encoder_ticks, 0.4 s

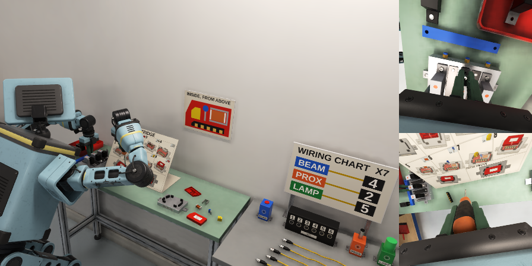R joints 149 71 -71 124 -62 102 -121, 380 -293 250, 26 21 -94, 6 -98 -20, 29. L joints 129 27 -89 104 97 -93 -12, 479 81 60, 0 0 -100, 100 0 0, 8. Torso joints 336. Base. Camera -694 -1318 979, 81 44 -40, 50 -86 6
3740,2856,1243,3456,1338,3210,676,29,3519,2351,1039,3231,3157,991,1909,8,336,0,0,2048

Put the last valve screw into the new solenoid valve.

3740,2856,1244,3456,1338,3210,676,0,3510,2352,1034,3235,3146,998,1912,0,336,0,0,2048
